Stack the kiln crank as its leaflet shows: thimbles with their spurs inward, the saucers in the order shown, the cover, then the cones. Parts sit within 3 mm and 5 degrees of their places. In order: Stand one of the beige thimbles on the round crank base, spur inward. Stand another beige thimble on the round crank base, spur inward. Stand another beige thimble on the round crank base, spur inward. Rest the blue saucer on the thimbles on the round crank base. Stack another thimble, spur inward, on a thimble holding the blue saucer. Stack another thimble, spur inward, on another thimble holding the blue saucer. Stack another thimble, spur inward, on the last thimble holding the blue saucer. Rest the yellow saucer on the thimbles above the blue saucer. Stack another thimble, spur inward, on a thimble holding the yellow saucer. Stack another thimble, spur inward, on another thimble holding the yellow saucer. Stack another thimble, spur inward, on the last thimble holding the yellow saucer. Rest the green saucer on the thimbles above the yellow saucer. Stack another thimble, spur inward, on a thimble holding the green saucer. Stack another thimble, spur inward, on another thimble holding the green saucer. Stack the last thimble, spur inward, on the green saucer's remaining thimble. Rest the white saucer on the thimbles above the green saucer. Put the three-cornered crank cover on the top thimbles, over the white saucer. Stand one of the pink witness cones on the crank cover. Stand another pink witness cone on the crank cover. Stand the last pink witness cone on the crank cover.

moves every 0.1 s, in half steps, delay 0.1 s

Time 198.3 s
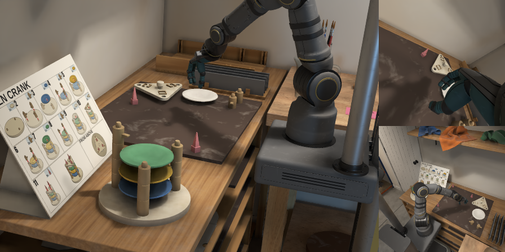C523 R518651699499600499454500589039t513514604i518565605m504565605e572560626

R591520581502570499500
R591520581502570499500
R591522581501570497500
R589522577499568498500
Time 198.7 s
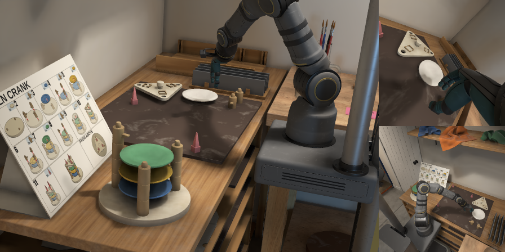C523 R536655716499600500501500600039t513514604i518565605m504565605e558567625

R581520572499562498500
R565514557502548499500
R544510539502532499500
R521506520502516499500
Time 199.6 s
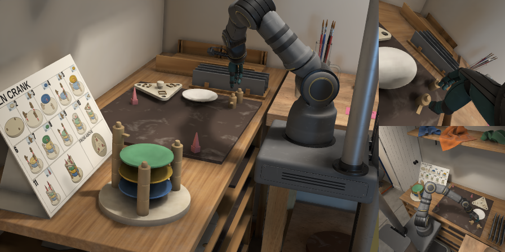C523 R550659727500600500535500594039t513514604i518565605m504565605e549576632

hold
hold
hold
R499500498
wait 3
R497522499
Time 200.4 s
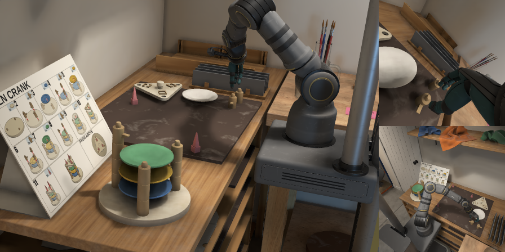C523 R550659727500600500535500594039t513514604i518565605m504565605e549576632

R496544498498500501500
R497562499
R498562501
R500548500
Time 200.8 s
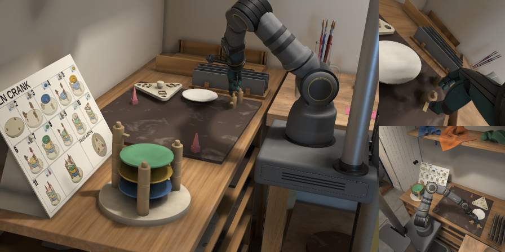C523 R549666727500600500535500594039t513514604i518565605m504565605e547578634

R499532498
hold
hold
R501500502
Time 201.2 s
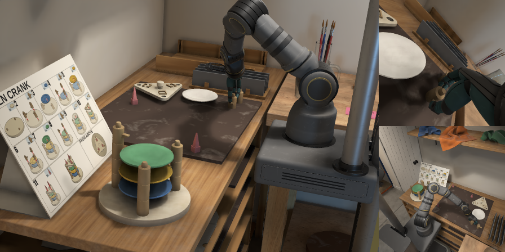C523 R549672726500600500535501594039t513514604i518565605m504565605e545581636

Rt500502500i500497500m500498500
Rt500508500i500491500m500492500
Rt500511500i500488500m500488500
Rt500511501i500488500m500488500
Rt500507501i500496500m500495500
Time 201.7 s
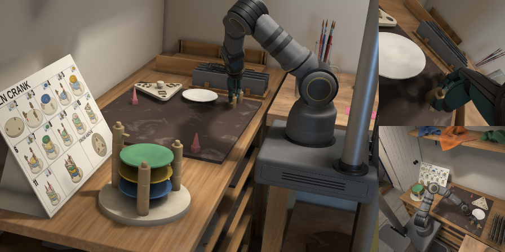C523 R549672727500600500535501594023t513521604i518557606m504557605e545581637

Rt500502499i500497498m500500499
Rt501509497i499493498m500499499
Rt501514495i499489496m500496498
Rt501516495i499489497
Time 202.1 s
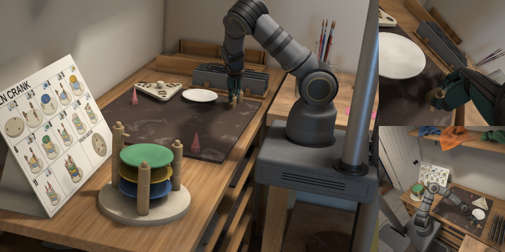C523 R549672726500600500535501594022t513521605i518556606m504556605e545581637

Rt501516495i500487496m500494498
hold
hold
R498476501500498500500
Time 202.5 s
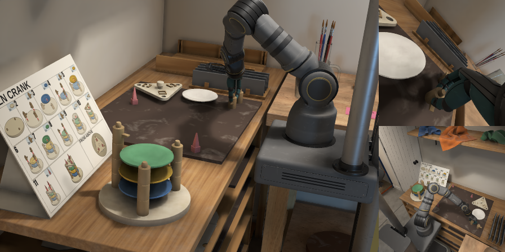C523 R549672727500600500535501594021t512522604i518555605m503555605e545581637

R497450499502498499500
R493422497502494499500
R486410488501490497500
R466418471499478498500
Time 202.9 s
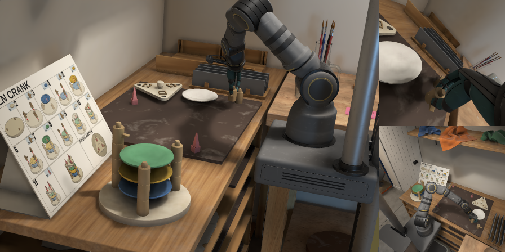C523 R549663726500600500533500594021t512522604i519555605m503555605e547578634

R444438450499464498500
R424462432498450501500
R409478419500442500500
R403484416500438500500
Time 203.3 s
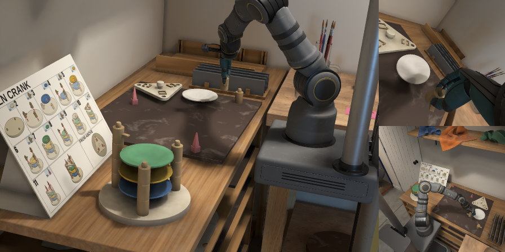C523 R536652715500600500506500600021t512522604i519555605m503555605e557568623

R401486413499436498500t503516495
R402486415497436499500
R402486415498436501500
R404486411498436501500
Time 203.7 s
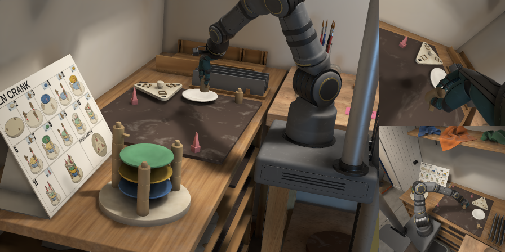C523 R519649700501600500467500594021t513522604i519555605m503555605e566563619

R407486409498436501500
R412486404498436501500
R415486402498438501500
R420484399498438501500
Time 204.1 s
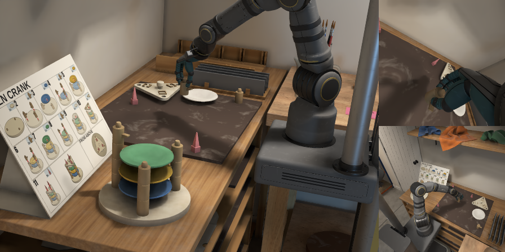C523 R504648685501600500437500577021t513522604i519555605m503555605e572560621

R427484395498438501500
R438484390498438501500
R447484385498440501500
R454486378498440501500
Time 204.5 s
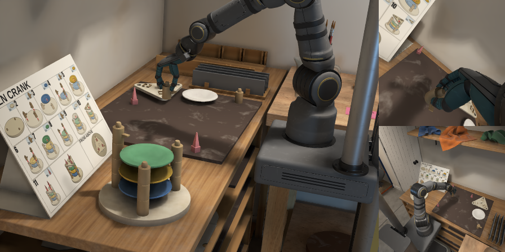C523 R492645666501600501412500548021t513522604i519555605m503555605e576559624

R458486376497440499500
R459486375497438499500
R460486377497438499500
R462486376497440499500
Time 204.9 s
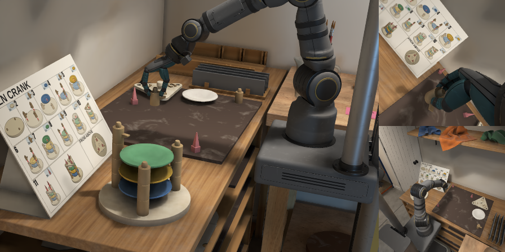C523 R484643644501600501401501513021t513522604i519555605m503555605e577559624

R462486376498440501500
R470486373498440501500
R480486374497440499500
R498486373497442499500
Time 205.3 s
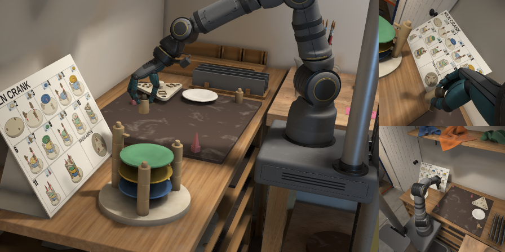C523 R478640621501600501403501476021t513522604i519555605m503555605e574560623

R511486372497442499500e491504482
R520488371498442501500
R523488372497442499500
R523488372499442498500
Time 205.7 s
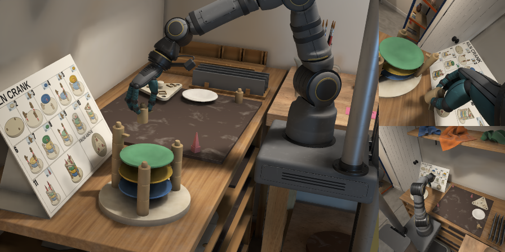C523 R480638598501600501418501443021t513522604i519555605m503555605e572560620

R523486372499442498500t501516495i498487496
R523486372498442501500
R521486373498444501500
R518486372497446499500
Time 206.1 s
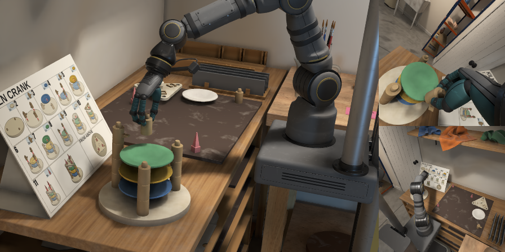C523 R484636575501600501443501418021t513522604i517555605m503555605e568562617

R512486373499448498500
R505488378499454498500
R501490385498460501500
R498492412498470501500
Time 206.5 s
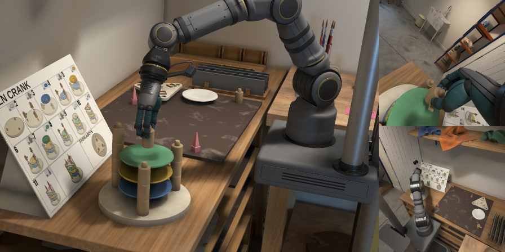C523 R486634552501600501471502404021t513522604i517555605m503555605e561568610

R499494440498480501500
R500496472
R499498491498496501500
Rt500516496
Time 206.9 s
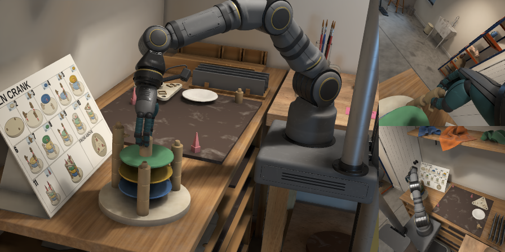C523 R486633541501600501482501402021t513522604i517555605m503555605e555574605

hold
hold
hold
hold
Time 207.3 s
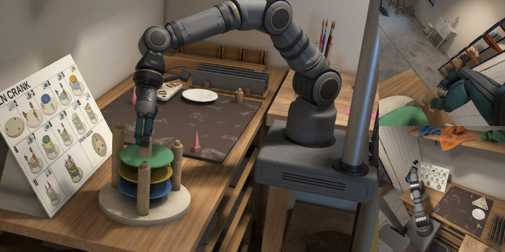C523 R486633541501600501483501401021t512521604i517555605m503555605e555574605

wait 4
R499506503499504498500
R499516503499506498500
R499524503
R499526503
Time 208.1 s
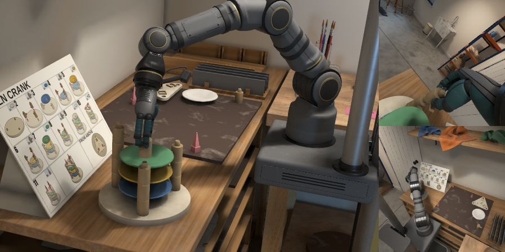C523 R486634541501600500481501402021t512521604i517555605m503555605e555574605

R499524503498502501500
R499520503
R501516502e500502493
R501512502500500500500
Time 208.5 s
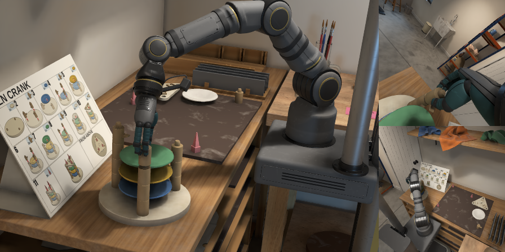C523 R486639541501600500480500402021t512521604i517555605m503555605e554574605

hold
Rt502517495i500488497
hold
hold
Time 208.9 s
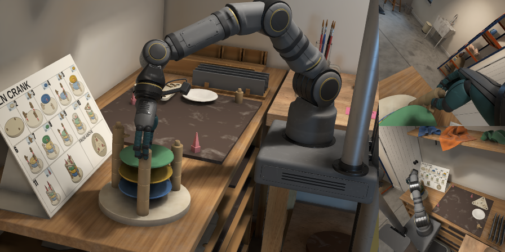C523 R486640541501600500480500402021t512521604i517555606m503555605e554574604

R499500503t502513497i499491497m501497499
Rt500504499i500497499m500499500
Rt500499500i500501500m500501500
Rt500499500i500501500m500501500
Rt500498500i500502500m500502500
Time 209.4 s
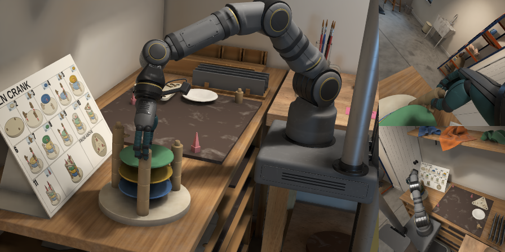C523 R486640541501600500480500402024t512520604i518556606m503556605e554574604

Rt500498500i500502500m500503500
Rt500495500i500506500m500505500
hold
Rt501495500m500503500
Ri500501499
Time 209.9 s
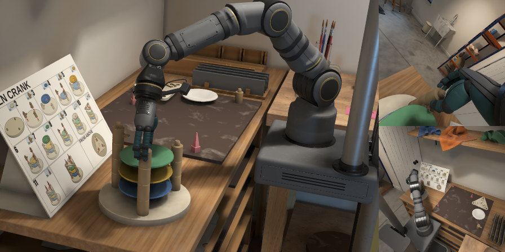C523 R486641541501600500480500402032t512516604i518561606m503560605e554575604

R499492503t501497500i500502499m500503500
R500464504i500503500m500504500
R500432512500504500500t500499500m500503500
R498426532500518500500t500501500
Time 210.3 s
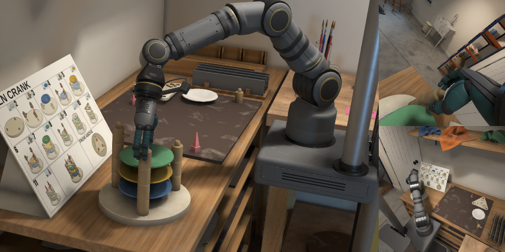C523 R486639542501600500480500402039t513512604i518564605m503564605e555574604

R496442559500532500500
R493472589500548500500
R489496609500558500500
R489510621500566500500
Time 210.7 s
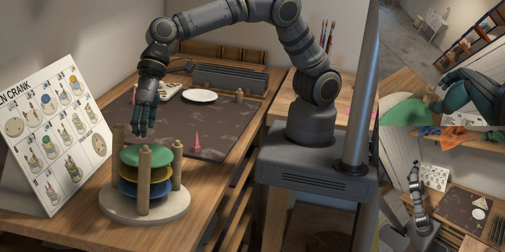C523 R485629550501600500464500407039t513513604i518565606m503565605e561568608

R489516626500568500500
R489516626500568500500
R489516626502568499500
R488516624502568499500
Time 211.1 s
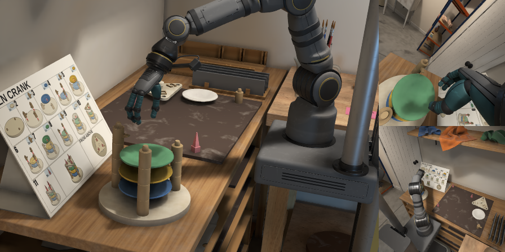C523 R483631571501600499429500429039t513513604i518565606m503565605e571562615

R488516624502568499500
R488516624500568500500
R490516623500568500500
R488516624503568501500
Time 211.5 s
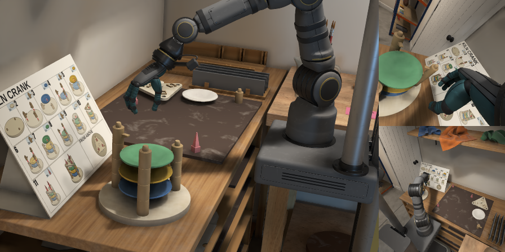C523 R481634593501600499407500464039t513513604i518565606m503565605e576559618

R488516624503566501500
R488516624502568499500
R488516624502568499500
R488516624502568499500e476510475
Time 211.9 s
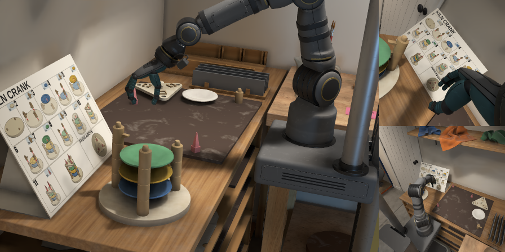C523 R479637615500600498400500505039t513513604i518565606m503565605e577559619

R489516626503568501500
R492516622503568501500
R498516620503568501500
R516516612502568499500
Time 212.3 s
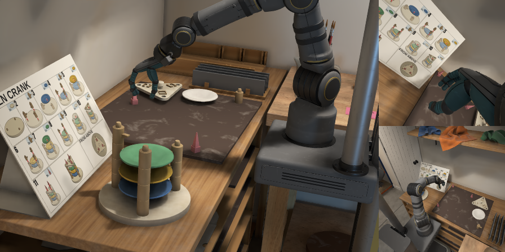C523 R478640637500600498411500546039t513513604i518565606m503565605e573561615

R537516604502568499500
R557516594502568499500
R568516590502570499500
R572516588502568499500
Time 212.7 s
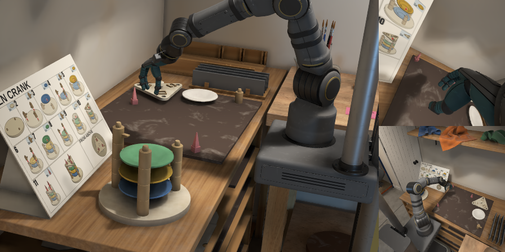C523 R483643656500600499437501578039t513513604i518565606m503565605e568564610

R573516587502568499500
R573516587502568499500
R573516587502568499500
R573516587502568499500
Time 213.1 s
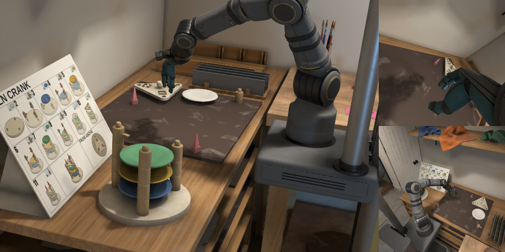C523 R496646671499600499475501597039t513513604i518565606m503565605e565566607

R573516589501568497500
R574516588501568497500
R573518587499568498500
R573518587500568500500
